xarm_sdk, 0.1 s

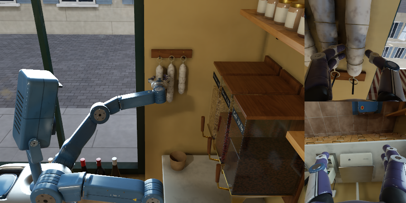R 547 -225 343, 0 0 -100, 0 100 0, 126, tips 0 -75 146, 12 74 147, -12 74 147. L 591 653 598, 2 100 0, -100 2 -1, 48, tips 0 33 145, 12 -32 147, -12 -32 147. Camera 539 -838 1236, 1 88 -47, 100 0 1
right.set_servo_cartesian([546.7, -224.9, 342.6, -180.0, -0.2, 180.0])
right.set_gripper_position(850)
right.move_thumb(0.0, -74.9, 145.6)
right.move_index(11.5, 73.6, 146.7)
right.move_middle(-11.5, 73.6, 146.7)
left.set_servo_cartesian([590.8, 652.7, 598.3, -120.2, 89.6, -31.5])
left.set_gripper_position(321)
left.move_thumb(0.0, 32.6, 145.2)
left.move_index(11.5, -32.1, 146.6)
left.move_middle(-11.5, -32.1, 146.6)

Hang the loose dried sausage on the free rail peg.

right.set_servo_cartesian([546.9, -225.0, 342.6, -180.0, -0.1, 180.0])
left.set_servo_cartesian([591.2, 652.5, 598.3, -125.2, 89.6, -36.5])
left.set_gripper_position(351)
left.move_thumb(0.0, 34.6, 145.2)
left.move_index(11.5, -34.4, 146.6)
left.move_middle(-11.5, -34.4, 146.7)
